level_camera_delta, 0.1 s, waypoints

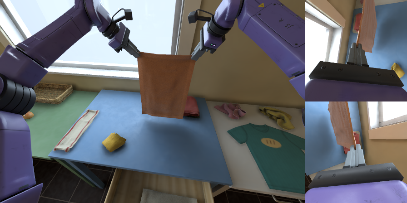R 182 175 494, -20 85 48, 12 -47 87, 4. L -72 177 531, 59 74 31, -12 46 -88, 3. Base. Head 9 41. Camera 1452, 0 66 75, 100 0 0

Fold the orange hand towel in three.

R500499499499500500502 L500499499499501500498 B500500500 E498500
